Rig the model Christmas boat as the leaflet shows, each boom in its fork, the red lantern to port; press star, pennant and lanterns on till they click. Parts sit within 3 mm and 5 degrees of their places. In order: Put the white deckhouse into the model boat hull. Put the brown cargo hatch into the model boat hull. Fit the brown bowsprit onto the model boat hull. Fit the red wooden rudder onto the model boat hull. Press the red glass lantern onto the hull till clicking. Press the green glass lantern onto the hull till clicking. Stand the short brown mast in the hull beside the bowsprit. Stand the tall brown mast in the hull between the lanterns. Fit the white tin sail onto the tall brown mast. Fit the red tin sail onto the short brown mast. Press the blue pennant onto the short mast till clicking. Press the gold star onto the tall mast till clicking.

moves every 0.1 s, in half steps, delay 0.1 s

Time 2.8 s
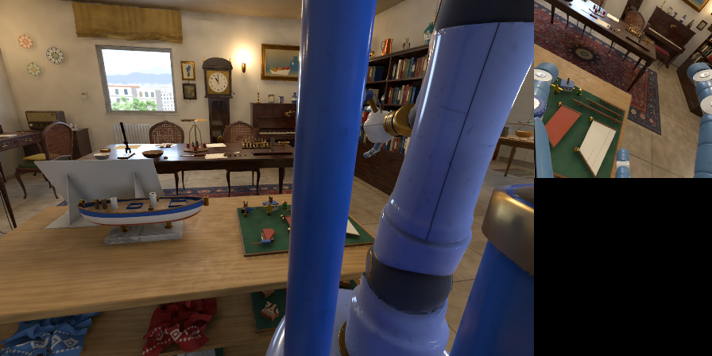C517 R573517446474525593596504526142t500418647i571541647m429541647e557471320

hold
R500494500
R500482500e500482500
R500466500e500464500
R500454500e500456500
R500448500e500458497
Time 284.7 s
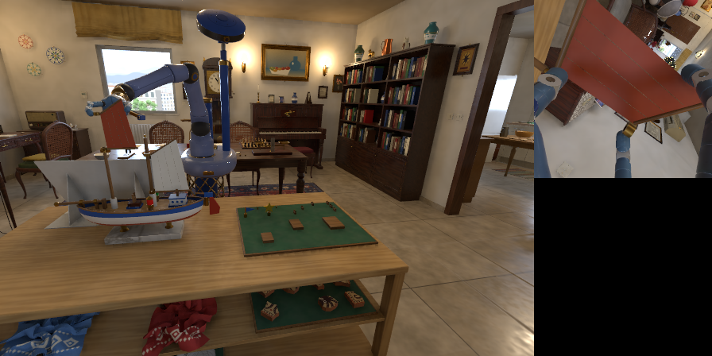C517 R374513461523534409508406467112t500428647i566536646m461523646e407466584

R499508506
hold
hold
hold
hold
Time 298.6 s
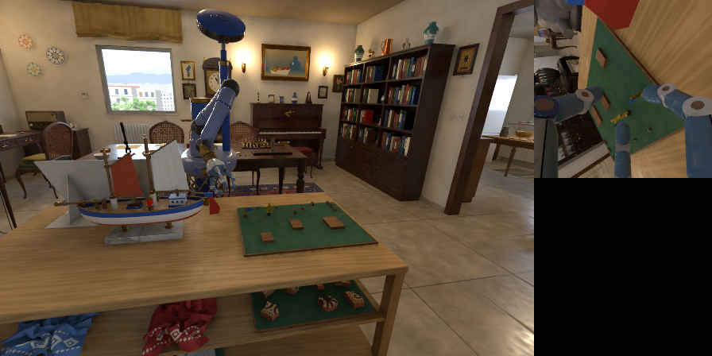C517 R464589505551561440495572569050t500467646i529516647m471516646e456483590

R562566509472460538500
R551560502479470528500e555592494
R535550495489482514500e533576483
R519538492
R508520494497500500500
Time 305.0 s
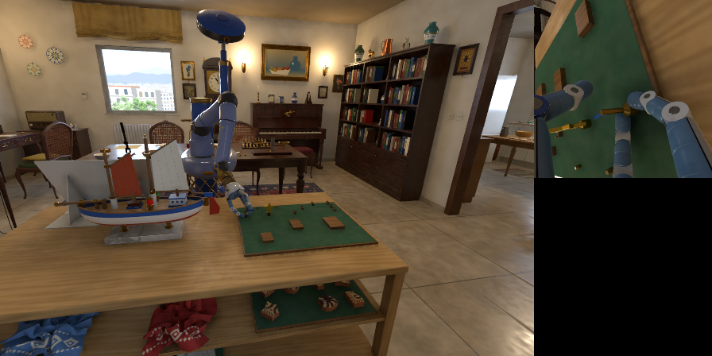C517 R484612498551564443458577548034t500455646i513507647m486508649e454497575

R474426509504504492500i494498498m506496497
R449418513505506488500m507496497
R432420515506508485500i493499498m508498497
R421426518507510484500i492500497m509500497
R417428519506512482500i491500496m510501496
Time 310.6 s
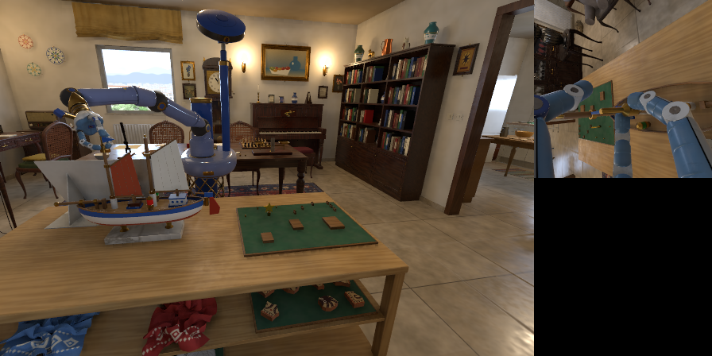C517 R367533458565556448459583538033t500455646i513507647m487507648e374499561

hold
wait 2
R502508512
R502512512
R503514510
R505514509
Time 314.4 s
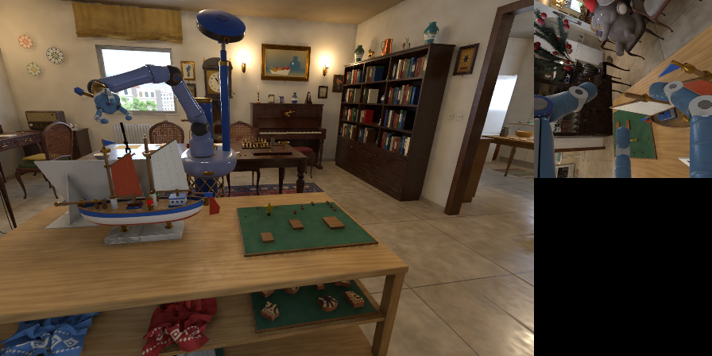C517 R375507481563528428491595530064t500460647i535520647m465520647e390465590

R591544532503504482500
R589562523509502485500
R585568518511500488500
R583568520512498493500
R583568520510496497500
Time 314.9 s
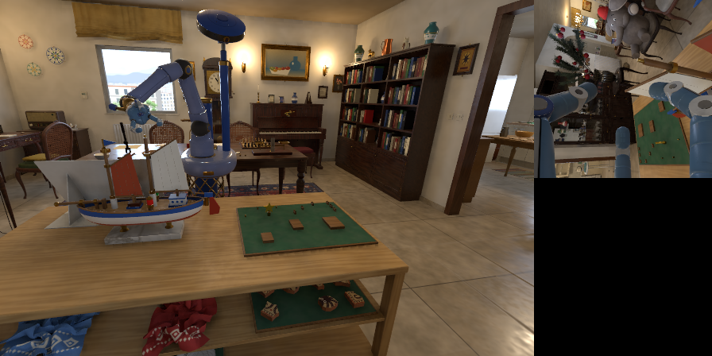C517 R396518488564521426507594533064t500460647i535520647m465520647e397461595

R583568520510496500500
R585568518511494501500
R585566518513494503500e532520453
R582566518511494507500
R582568518509492508500
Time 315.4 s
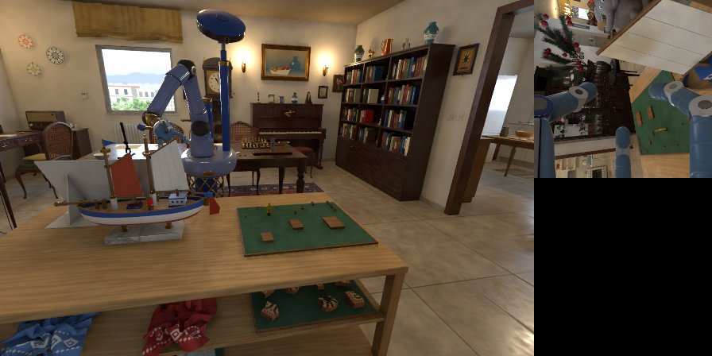C517 R419536492567528431507590543064t500460647i535520647m465520647e403461593

R582568518509490511500
R584566517509490511500
R585566518507488512500
R583566520504486515500
R582566518504486517500
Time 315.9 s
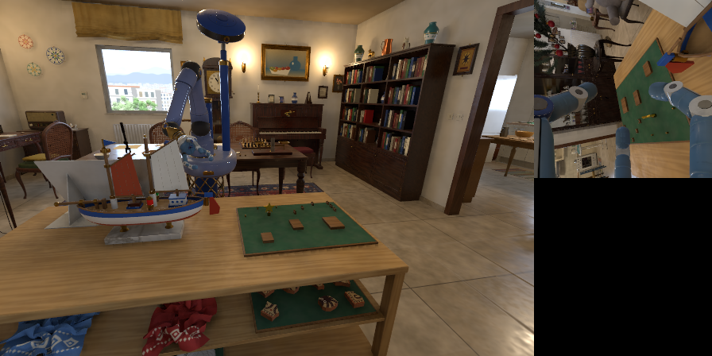C517 R442555496569539439494587549064t500460647i535520647m465520647e410464587

R582566518504486517500
R585566518501486517500
R585566518500484518500
R583566520497482518500
R583566520497482518500
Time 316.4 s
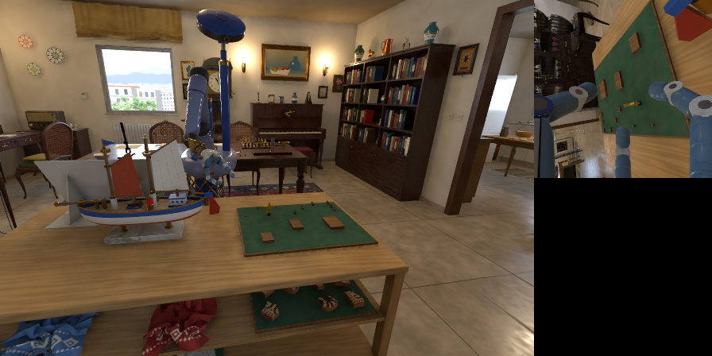C517 R468575501570552451472583548064t500460647i535520647m465520647e424473579

R585566518497484518500
R585566518494484518500
R582568518491482518500
R581568517493484516500
R571564511493486514500
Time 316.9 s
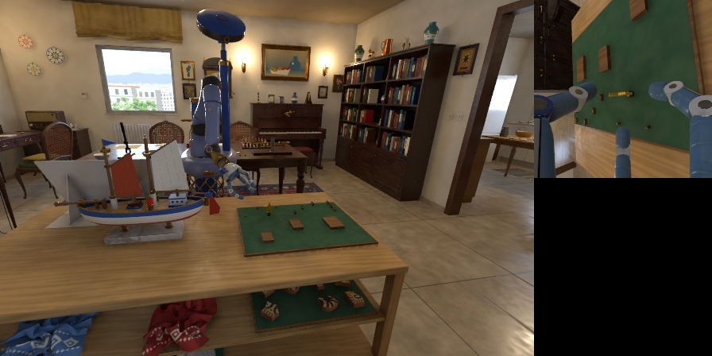C517 R491594506568561460451579537064t500460647i535520647m465520647e440484575

R558556507492490509500
R540546501
R526538497498498501500
R512522498
hold
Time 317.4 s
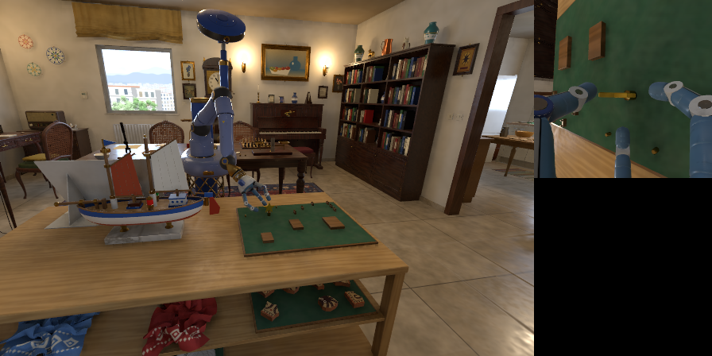C517 R503606506567564462444577531064t500460647i535520647m465520647e448493572

hold
hold
hold
Rt500490500i497498501m503499501
hold
Rt500490500
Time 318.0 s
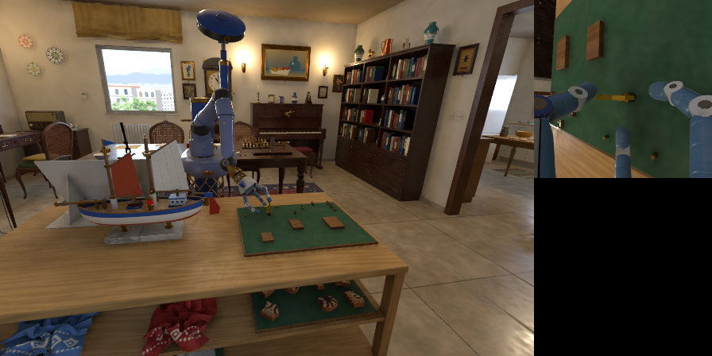C517 R503607505567564462444577531066t500455647i534520647m466519647e449494572

Rt500490500i496498501m504498501
Rt500491500i496498501m504498501
Rt500492500i496497500m504497500
Rt500494500i495497500m505497500
Rt500496500i494497499m505497499
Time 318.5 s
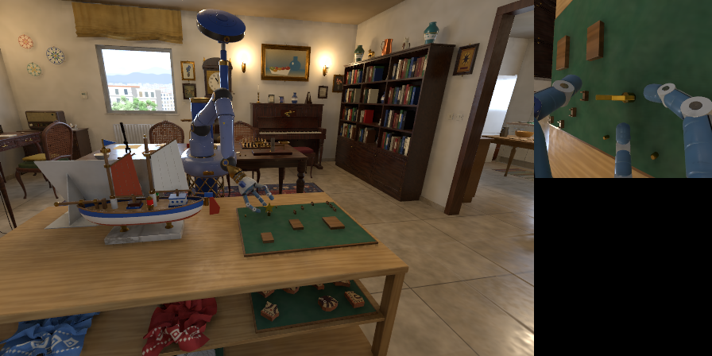C517 R503607505567564462444577531067t500441647i529516648m471517648e449494572

Ri495497499m505497499
Ri495497499m505497499
Ri495497499m505497499
Ri495497499m505497499
R502504506
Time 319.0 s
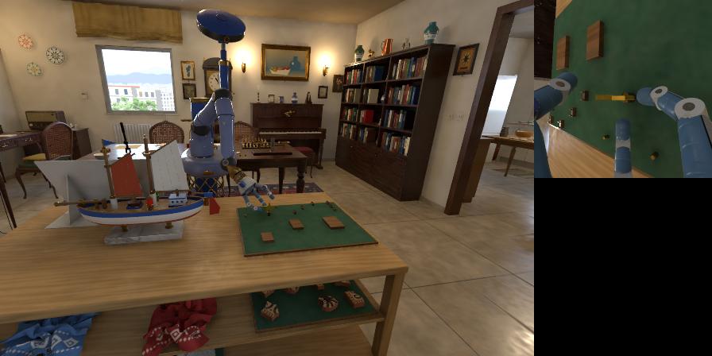C517 R503607505567564462444577531059t500438647i522513647m478513647e449494572

R511512504
R520520502
R524524498500498500500
R523522497
R519518498
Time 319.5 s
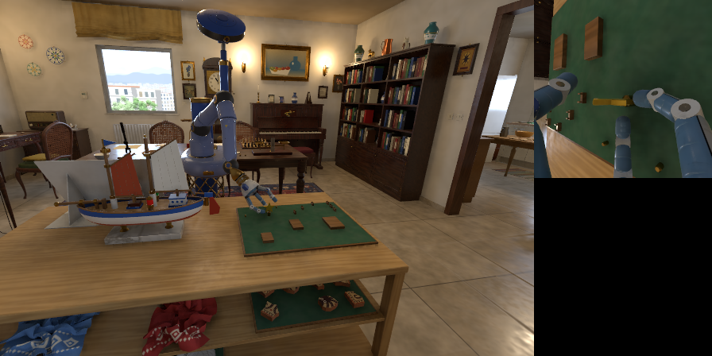C517 R507610505567564462444577531054t500438647i519511646m481511646e451498571

R516514500i499500500
hold
R501504504
hold
hold
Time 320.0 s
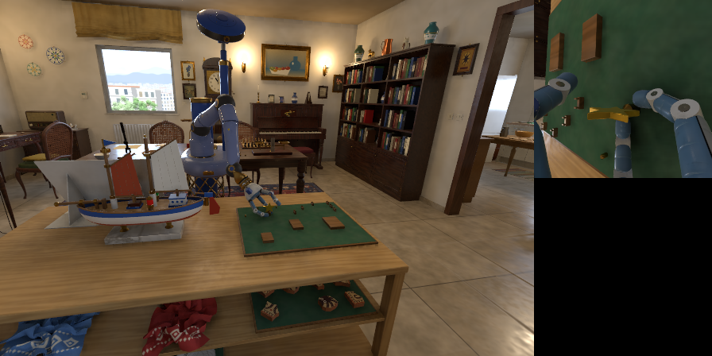C517 R510613503567564462444577531053t500438647i518510646m481511646e453501570

Ri497498500m503498500
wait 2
Ri497498500m503498500
Ri497498500m503498500
Ri497498500m503498500
Ri497498500m503498500
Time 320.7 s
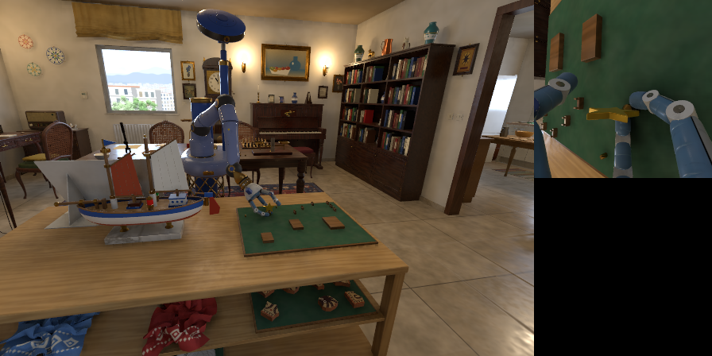C517 R510613503567564462444577531047t500438647i514508647m485508647e453501570

Ri497499500m503499500
Ri496499500m504499500
Ri496500500
Ri495500499m504500500
Ri493499498m505499499
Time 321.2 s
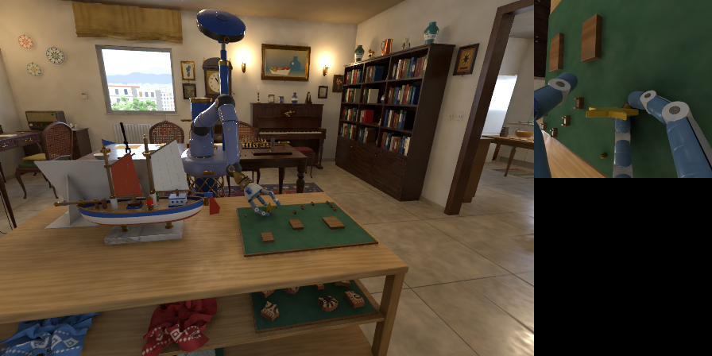C517 R510613503567564462444577531046t500438647i514508648m486508648e453501570

Ri492498497m506499499
hold
hold
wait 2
Ri496498498m504498498
Ri494497497
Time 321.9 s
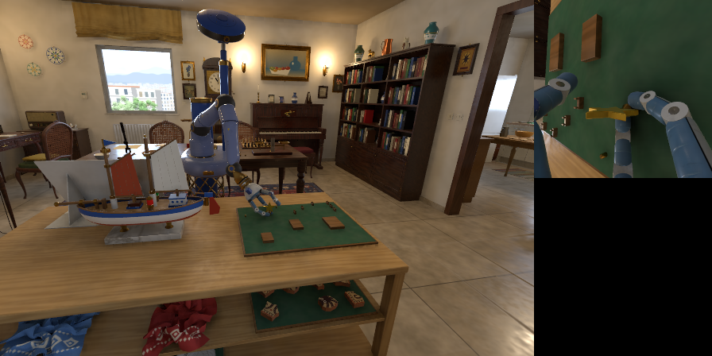C517 R510613503567564462444577531045t500438647i513507648m487508649e452501570

Ri493497497m505497498
Ri492498497m506497497
Rm508498497
Ri491499497
R501496504
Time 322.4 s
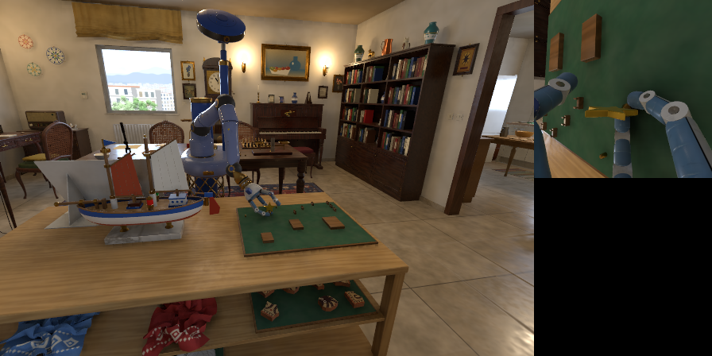C517 R510613503567564462444577531045t500438647i513507648m487507648e453501570

R499474506500504497500
R495448507502508496500
R473430512505508496500
R447422515508506494500
R425426515510506490500
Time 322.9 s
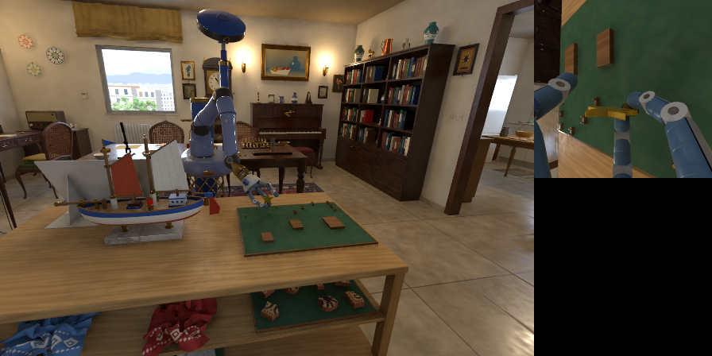C517 R504599504567563461448578536045t500438647i513507648m486507649e446489574

R415434516511506488500
R410438517511508486500
R406440518513508484500
R406440518512510483500
R406440518512510483500
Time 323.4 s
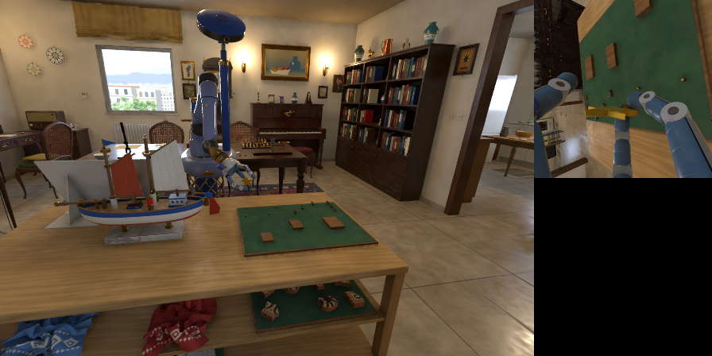C517 R480581507572558461462579548045t500438647i513507648m486506649e428474579

R405438516512510483500
R405438516510510481500
R406440515509512480500
R407438509508512481500
R408436498505508483500
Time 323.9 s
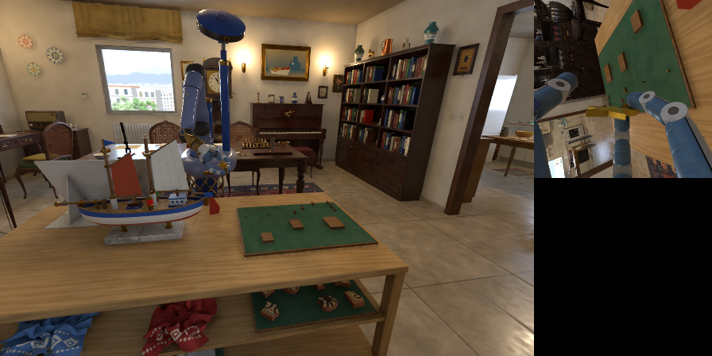C517 R456564510576549457482580557045t500438647i513507648m486506649e412464588

R409434487501506486500
R413434473498502488500
R419436461494500492500
R424436448492496496500
R428436443490492500500
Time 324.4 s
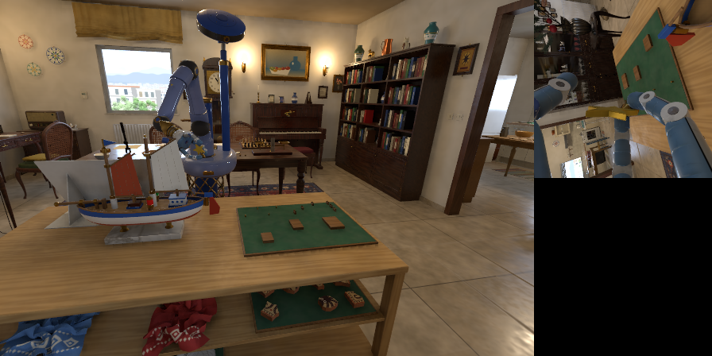C517 R433545501579541455489583555045t500438647i513507648m486506649e404463590

R429436442488490505500
R431436440488488510500
R433436441487486516500
R433436441488486520500
R432436442489486524500
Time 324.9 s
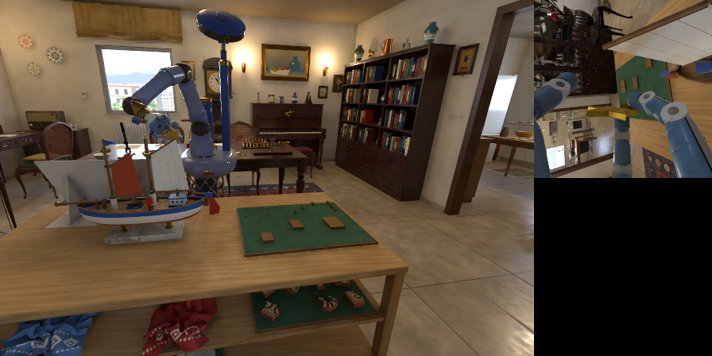C517 R417530486580545460475586545045t500438647i513507648m486506649e399466584

R433436444487488529500
R438446447487490531500
R449460457487490531500
R466486471491492523500
R480510485493496514500
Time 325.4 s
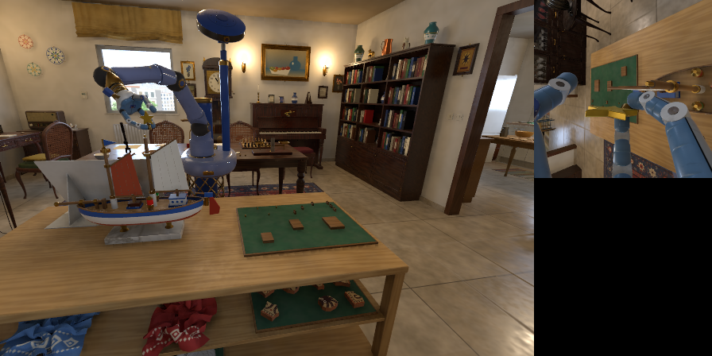C517 R400516471569563464446578532045t500438647i513507648m486506649e393478571

R492514496495500507500
hold
hold
hold
hold
R505504496497500500500
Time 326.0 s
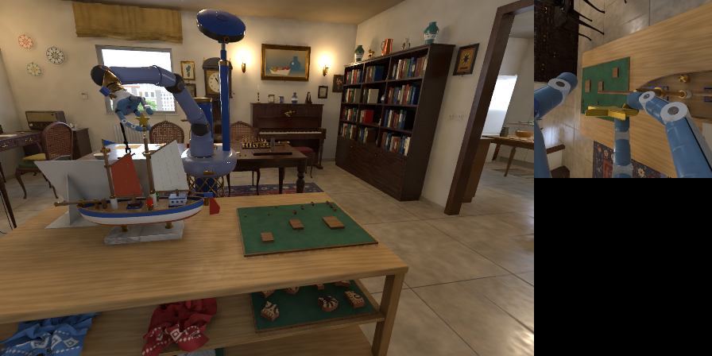C517 R399518469567564463444577531045t500438647i513507648m486506649e393478571

R507506486494498499500
R509510482494496499500
R509508485494496499500
R506506495
R503504503
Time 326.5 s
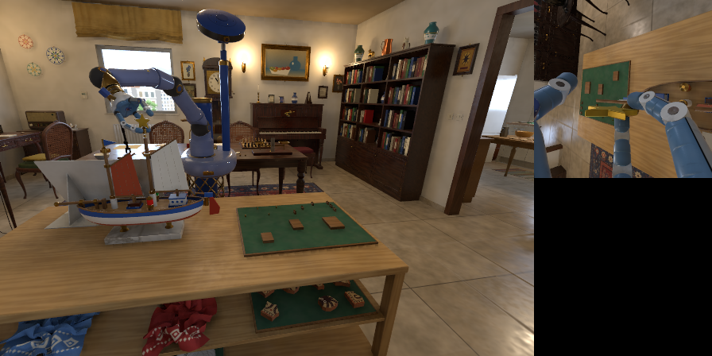C517 R401519464569562463443578526045t500438647i513507648m486506649e391482567

R501504507
R501506507
R501506507
R501506507
R501508507
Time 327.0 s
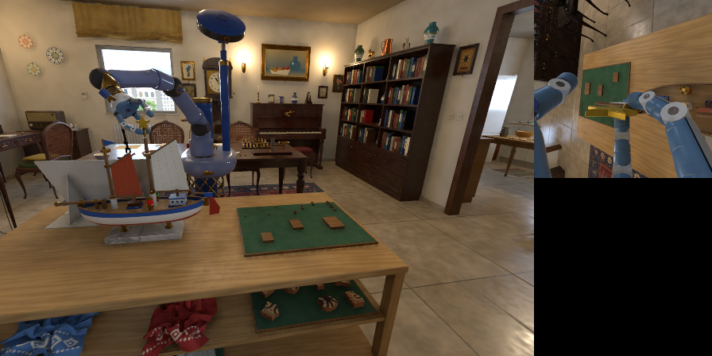C517 R401520464569562462444578526045t500438647i513507648m486506649e392482567

R501508507
hold
hold
R499502508
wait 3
R501504507
R501510507
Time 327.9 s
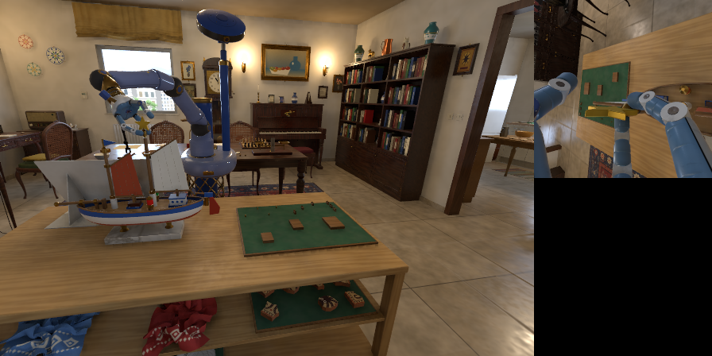C517 R401521464569562462444578526045t500438647i513507648m486506649e392482567

R501512507
R499514506
R499514506
hold
hold
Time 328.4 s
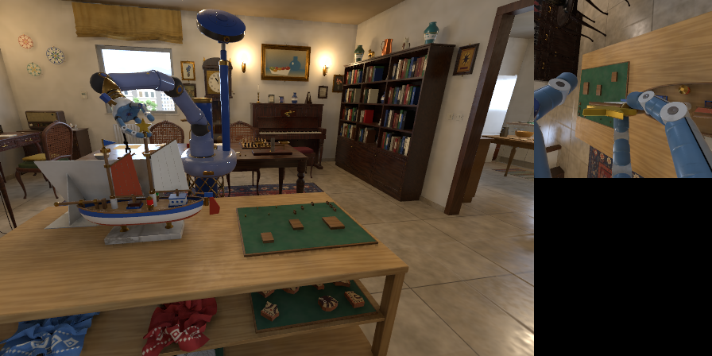C517 R401523464569562462444578526044t500438647i512506648m486505648e392482567

Ri500501499m500501499
Ri503502500m497502500
hold
R501504507i503503500m497503500
Ri503503500m497503500
Rm498503500
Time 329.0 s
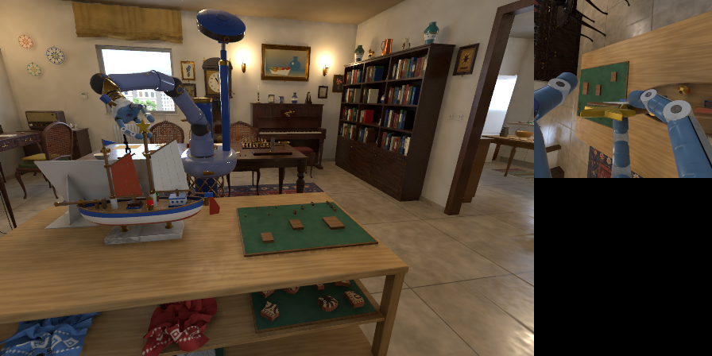C517 R401524464569562462444578526049t500438647i516508648m483507648e392482567

Ri502502499m499503499
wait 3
Ri500501500
hold
R496500508t500520500i515509500m485509500
R482490512t500515500i523513500m477514500
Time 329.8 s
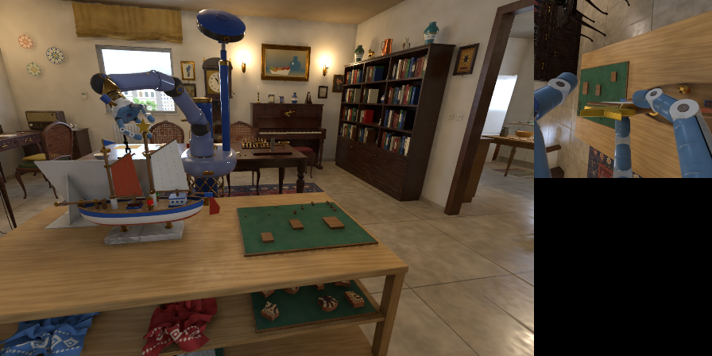C517 R401524464569562462444578526053t500439647i518511647m481510647e392482567

R464476519t500505500i525515500m475515500
R452466536t500492499i520511499m481511499
R446460554
R452456571t500496500
R459458580503498500500
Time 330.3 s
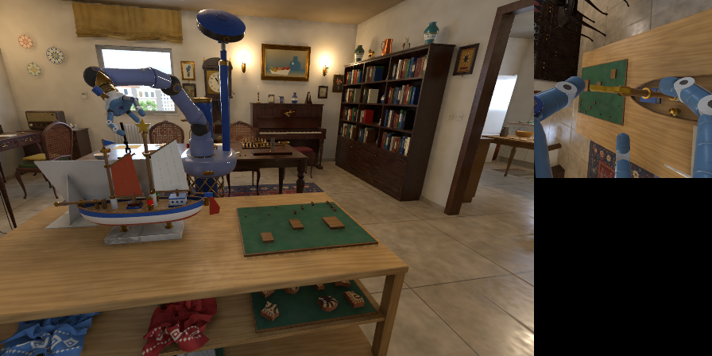C517 R390515472569562462444578526093t500445646i547527646m453527647e388477573

R470466577503498500500i501501500
R474472566500500500500
R481478552
R488486539500498500500
R492494522
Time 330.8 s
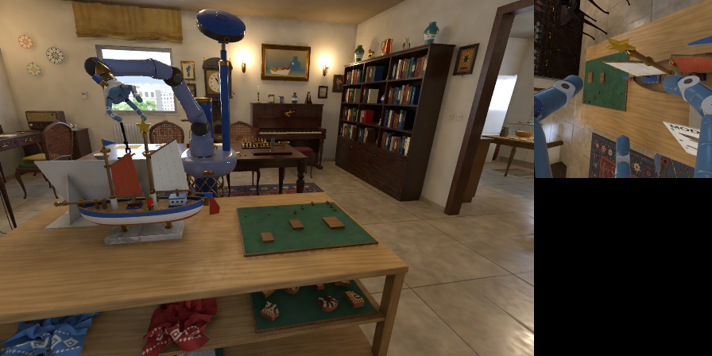C517 R383507488569562462444579526095t500444647i548528646m452528646e388469583

hold
hold
R501502504
hold
hold
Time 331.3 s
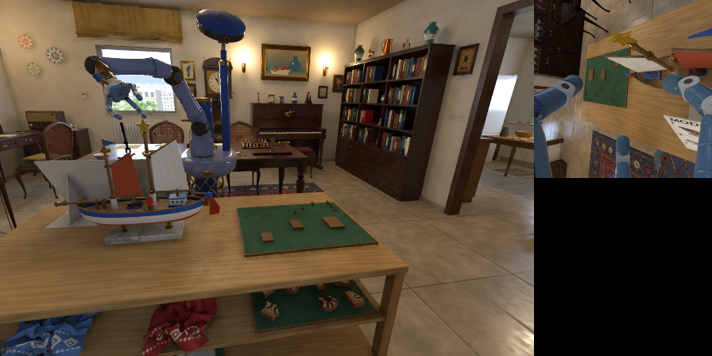C517 R382506490569562462444579526095t500444647i548528646m452528646e388469583

hold
hold
hold
hold
hold
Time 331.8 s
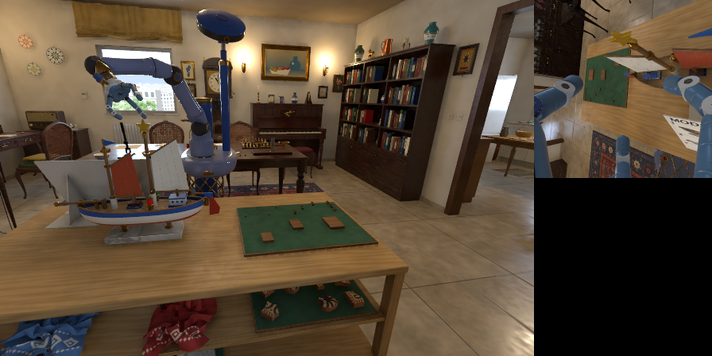C517 R382506490569562462444579526095t500444647i548528646m452528646e388469583

hold
hold
hold
hold
hold
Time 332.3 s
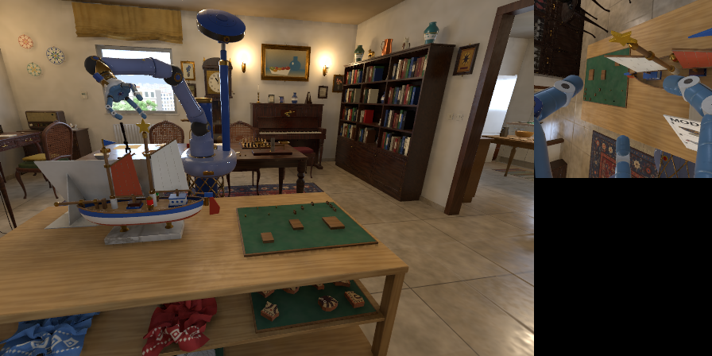C517 R382506490569562462444579526095t500444647i548528646m452528646e388469583

done
